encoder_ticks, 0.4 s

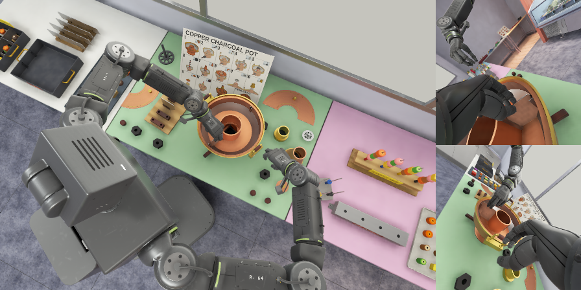R joints 75 52 -97 94 117 -44 -60, 497 -150 262, 1 9 -100, 12 99 9, 25, tips 13 21 105, 20 58 106, 5 58 105, -8 34 56, -18 33 50. L joints 60 48 -100 102 101 -25 -51, 409 77 169, 2 -17 -99, -11 98 -17, 1, tips 12 -32 104, 20 -46 106, 5 -47 105, -8 -36 47, -18 -35 43. Torso joints 902. Base. Camera 221 -183 1228, 16 21 -96, 78 -62 0
2904,2638,946,3114,3377,1550,1363,25,13,21,105,20,58,106,5,58,105,-8,34,56,-18,33,50,2736,2596,909,3212,3193,1769,1466,1,12,-32,104,20,-46,106,5,-47,105,-8,-36,47,-18,-35,43,902,0,0,2048

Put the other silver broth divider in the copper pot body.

2904,2638,946,3113,3377,1550,1362,25,13,21,105,20,58,106,5,58,105,-8,34,55,-17,33,50,2762,2619,913,3249,3180,1751,1500,16,12,-25,104,20,-54,106,5,-54,105,-8,-35,51,-18,-32,47,902,0,0,2048
